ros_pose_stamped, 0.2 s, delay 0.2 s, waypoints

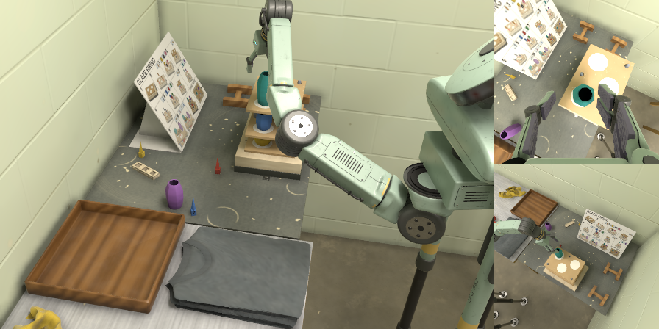R 562 -581 365, 8 -46 -89, -98 -20 1, 71. Base. Camera 758 1012 1158, -8 -80 -59, -100 8 3
pose: {position: {x: 0.5623, y: -0.5808, z: 0.3652}, orientation: {x: 0.754, y: -0.612, z: 0.182, w: 0.155}}
gripper: {position: 0.0709}
base: {forward: 0.0000, left: 0.0000, turn_left: 0.000}

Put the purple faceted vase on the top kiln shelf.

pose: {position: {x: 0.6328, y: -0.5137, z: 0.3617}, orientation: {x: 0.781, y: -0.590, z: 0.162, w: 0.127}}
base: {forward: 0.0002, left: 0.0005, turn_left: 0.000}
